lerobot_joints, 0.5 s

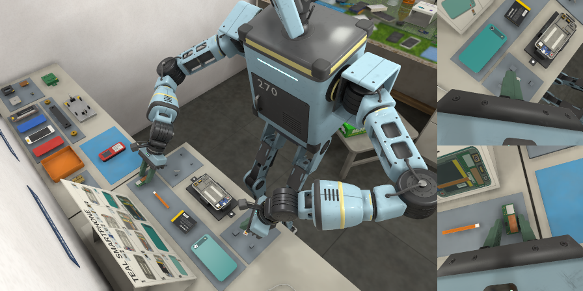R joints 69 40 -74 93 -145 64 59, 585 -225 879, 56 0 -83, 0 -100 0, 35. L joints 96 59 -100 109 -93 47 -12, 478 214 954, 25 -43 -87, -88 -48 -1, 0. Torso joints 496. Base. Camera 810 514 1845, -42 -51 -75, -74 67 -4
{"right_j1.pos": 69.1, "right_j2.pos": 40.1, "right_j3.pos": -74.3, "right_j4.pos": 93.4, "right_j5.pos": -144.8, "right_j6.pos": 64.3, "right_j7.pos": 58.9, "right_grip.pos": 32, "left_j1.pos": 96.4, "left_j2.pos": 58.6, "left_j3.pos": -100.0, "left_j4.pos": 109.5, "left_j5.pos": -93.1, "left_j6.pos": 46.9, "left_j7.pos": -12.3, "left_grip.pos": 0, "t1.pos": 495.7, "forward.pos": 0.0, "left.pos": 0.0, "turn_left.pos": 0.0}

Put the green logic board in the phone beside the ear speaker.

{"right_j1.pos": 69.4, "right_j2.pos": 40.3, "right_j3.pos": -74.1, "right_j4.pos": 93.8, "right_j5.pos": -144.5, "right_j6.pos": 64.9, "right_j7.pos": 58.7, "right_grip.pos": 22, "left_j1.pos": 96.4, "left_j2.pos": 58.6, "left_j3.pos": -100.0, "left_j4.pos": 109.5, "left_j5.pos": -93.1, "left_j6.pos": 46.9, "left_j7.pos": -12.3, "left_grip.pos": 0, "t1.pos": 495.6, "forward.pos": -0.1, "left.pos": 0.0, "turn_left.pos": 0.0}
